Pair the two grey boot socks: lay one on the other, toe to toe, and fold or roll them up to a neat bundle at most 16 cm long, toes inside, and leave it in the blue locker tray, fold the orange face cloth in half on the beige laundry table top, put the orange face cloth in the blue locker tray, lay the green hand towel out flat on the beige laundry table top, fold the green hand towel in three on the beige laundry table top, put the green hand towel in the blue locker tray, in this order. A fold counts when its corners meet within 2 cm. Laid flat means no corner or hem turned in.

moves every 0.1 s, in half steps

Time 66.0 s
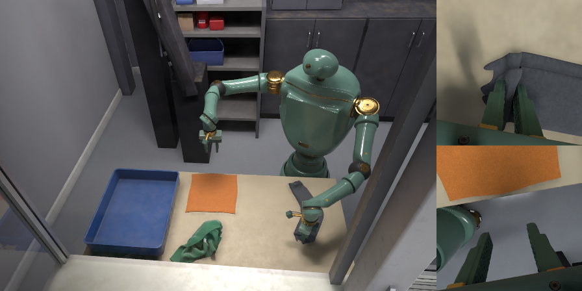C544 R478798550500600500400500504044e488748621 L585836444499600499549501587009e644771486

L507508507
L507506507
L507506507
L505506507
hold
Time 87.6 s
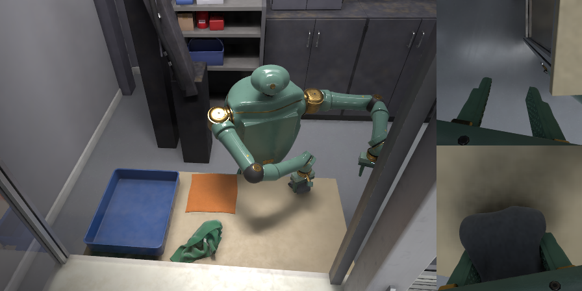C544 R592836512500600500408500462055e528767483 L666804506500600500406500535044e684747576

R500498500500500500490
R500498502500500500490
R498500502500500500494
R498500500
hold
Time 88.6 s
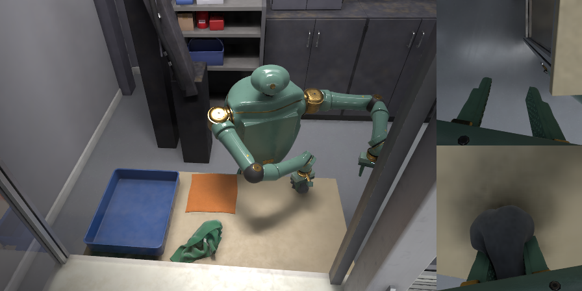C544 R592835512500600500408500462022e528767483 L666804506500600500406500535044e684747576

R498500500500500500490
hold
hold
R500498500500500500493
hold
hold
R500500502
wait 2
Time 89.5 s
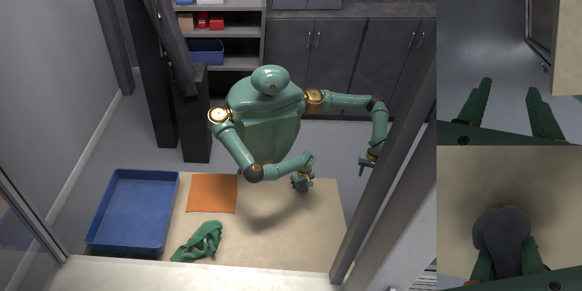C544 R592835512500600500408500462021e528767483 L666804506500600500406500535044e684747576

hold
R498456500
R498414500
R500396500
R500398500
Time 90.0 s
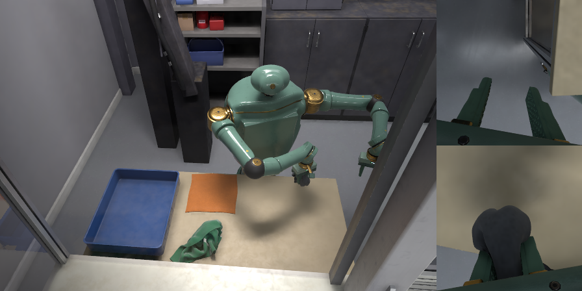C544 R592818512500600500407500462021e528756480 L666804506500600500406500535044e684747576

R500398500500500502500
R498404500
R498440502
R500478502
hold
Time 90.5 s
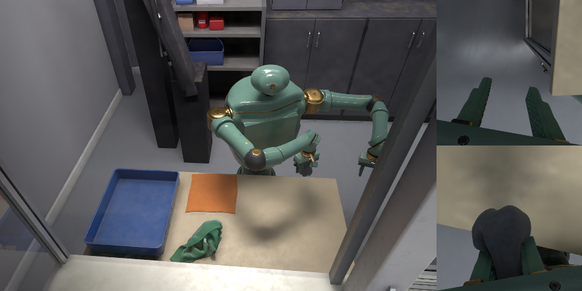C544 R592802512499600500407499462021e528742478 L666804506500600500406500535044e684747576

hold
hold
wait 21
R457500484500512500500
R414500468500526500500
R399500461500532500500
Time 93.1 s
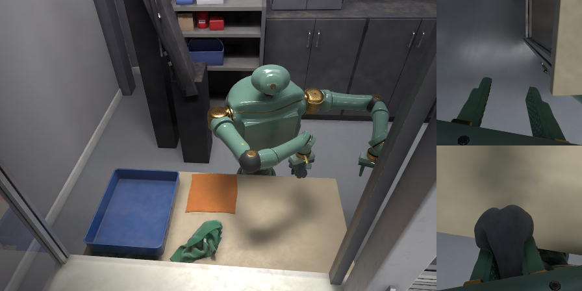C544 R583802509500600500404500471021e520741474 L666804506500600500406500535044e684747576

R399500463500532502500e402490467
R401500465500532502500
R401500463500532502500
R399500461500532502500
R399500463502532502500
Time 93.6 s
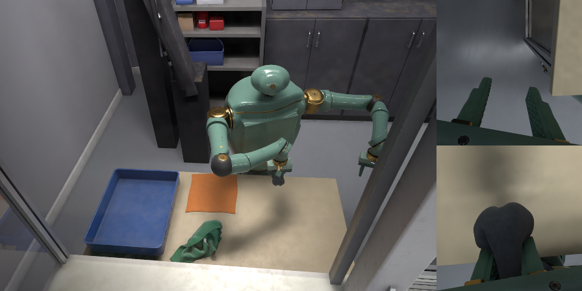C544 R556802499501600499400501500020e491738468 L666804506500600500406500535044e684747576

R399502463502534502500
R401502463500532502500
R399500463500532502500
R399500463500534502500
R401500463500532502506
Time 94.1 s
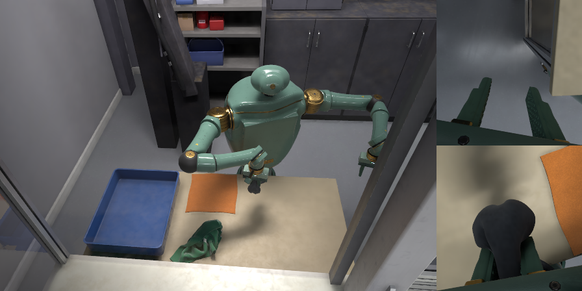C544 R528803488501600500405501531019e458738475 L666804506500600500406500535044e684747576

R403500463500532502500
R401500463500532502500
R401500463500532502500
R401500463500534502500
R399502461500534502500
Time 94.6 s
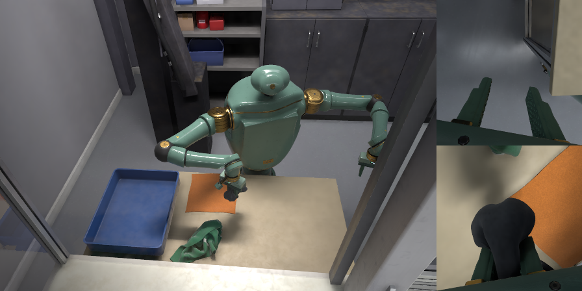C544 R502803479500600500418500557019e431740494 L666804506500600500406500535044e684747576

R399502461500532502500
R401500463500532502500
R401500463498532502500
R401500463498532502500
R399500461500534502500
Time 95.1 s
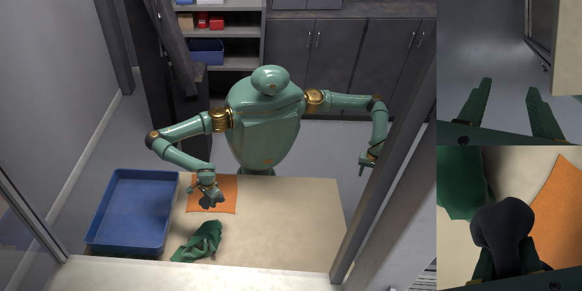C544 R474803469500600500439500579019e418742514 L666804506500600500406500535044e684747576

R401500461500532502500
R401500463500532502500
R401500463498532500500
R401500463498532500500
R401500463500532502500
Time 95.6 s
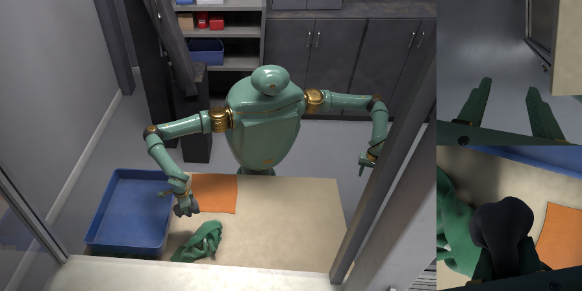C544 R447804459501600501465500594019e415743523 L666804506500600500406500535044e684747576

R401500461500532502500
R401502461498532502500
R401502461498532502500
R403502461500532502508
R415512466500528502500
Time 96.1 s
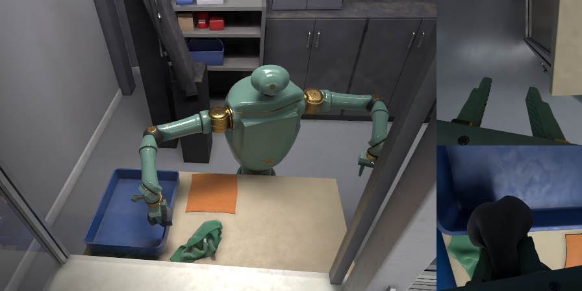C544 R420804449501600501495499600019e416743520 L666804506500600500406500535044e684747576

R428526472498522502500
R446544477498516502500
R463558483498510502500
R477570488498506502500e513508471
R487578493e515508471
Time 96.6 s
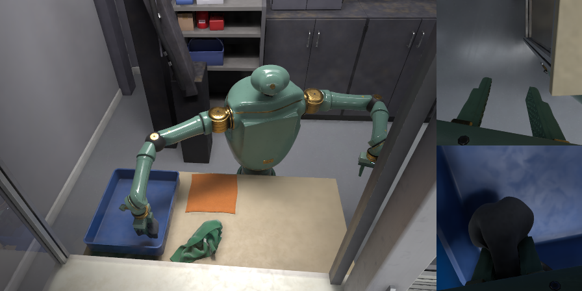C544 R406818443501600501508499600019e419745512 L666804506500600500406500535044e684747576

R486568497
R480556498
R476546500
R476534502
R484518501
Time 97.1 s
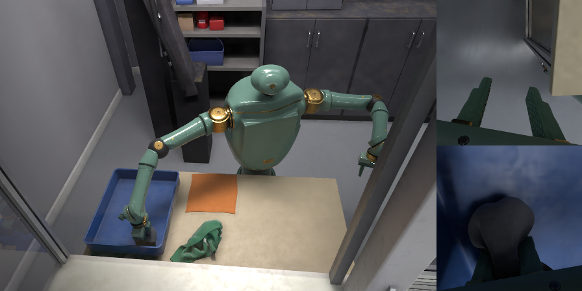C544 R401833443500600500508500600019e423749505 L666804506500600500407500535044e684747576

hold
hold
hold
hold
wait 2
R500502502500500500515
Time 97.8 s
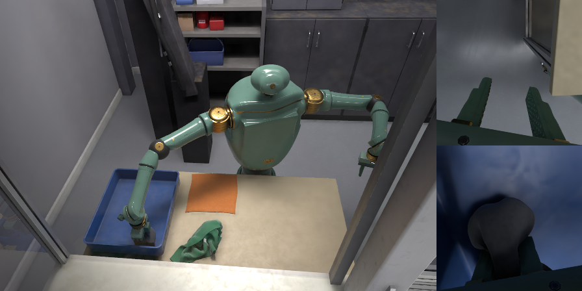C544 R400833443500600500508500600020e423749505 L666804506500600500406500535044e684747576

R500500502
hold
R500500500
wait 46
R500500500500500500516
hold
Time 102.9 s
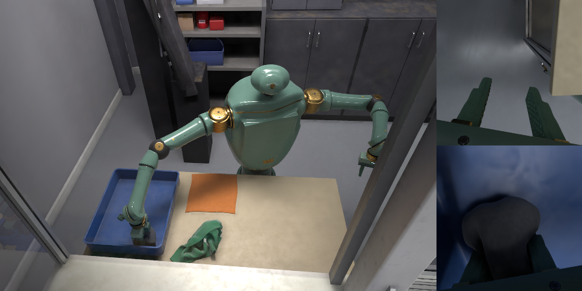C544 R400833443500600500508500600049e423749505 L666804506500600500406500535044e684747576

hold
hold
R500498502500500500517
hold
R500498500500500500517
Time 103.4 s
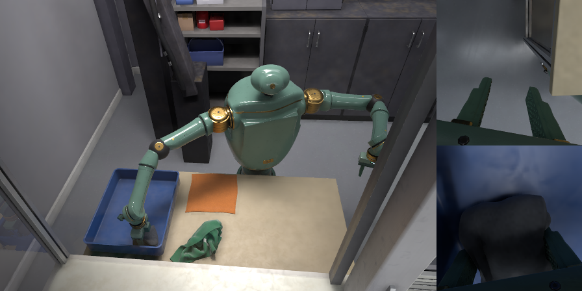C544 R400833443500600500508500600081e423749505 L666804506500600500406500535044e684747576

hold
R500494500
R500474500
R500450502
R500438502
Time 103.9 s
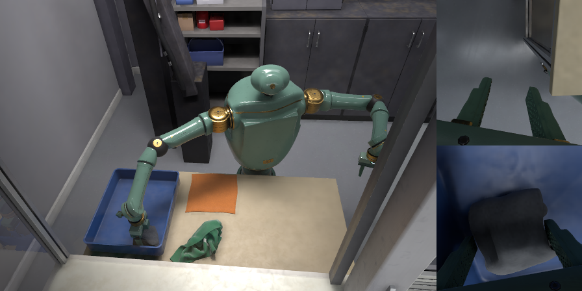C544 R400825443500600500508500600084e422747507 L666804506500600500406500535044e684747576

R500436504
R501434510
R500432518
R500426528
R501430530
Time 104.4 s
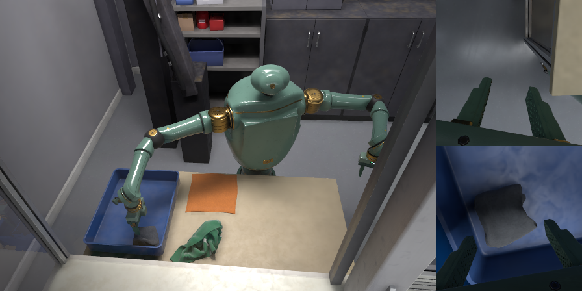C544 R400806448500600500508500600084e417743516 L666804506500600500406500535044e684747576

R502456518500500500500
R501486506
hold
hold
hold
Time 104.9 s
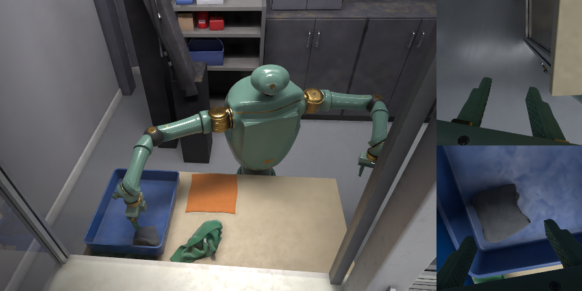C544 R401803449500600500508500600084e416743520 L666804506500600500406500535044e684747576

B497497497
B492493492
B487489487
B481484481
B476479477
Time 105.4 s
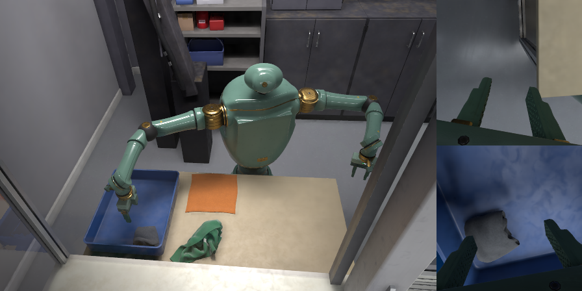C544 R387803461500600500513500599084e407743529 L655805505500600500408500540044e677747575

B472476473
B469473469
B465471465
B463469464
B462468464
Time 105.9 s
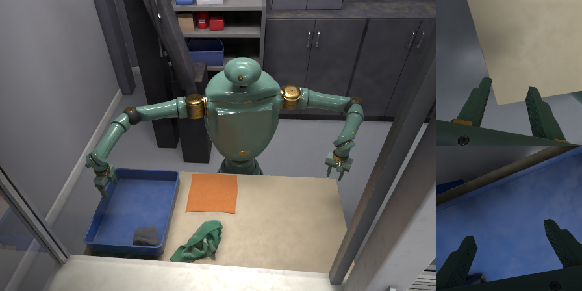C544 R353803496500600500525500597084e383743559 L624804506500600500414500551044e657747572

B462468463
B463469464
B465471466
B468473469
B471476472
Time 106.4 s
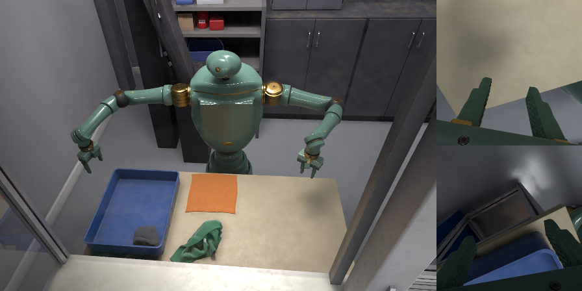C544 R324803536500600500538500593084e361743596 L594804511500600500421500562044e634747572

B476480476
B481483480
B487488487
B492493492
hold
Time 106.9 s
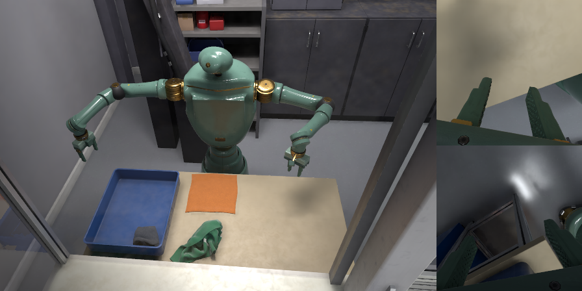C544 R313803554500600500543500590084e352743614 L581804514500600500425500566044e623747573

hold
hold
hold
hold
hold
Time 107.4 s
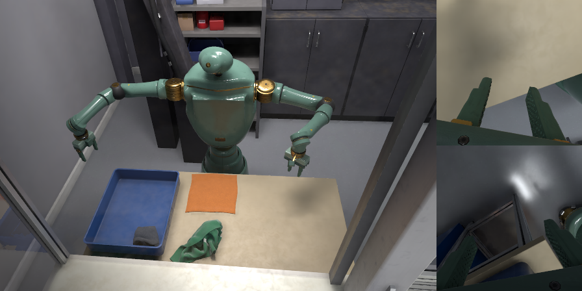C544 R313803554500600500543500590084e352743614 L581804514500600500425500566044e623747573

R545506496500496500497 L477506508500508500500
R587512494500494500500 L455512514500516500500
R601512495500492500497 L446514517500518500500
R601510493500492498493 L446512517500518500500
R603508491500492498500 L446508517500518500500
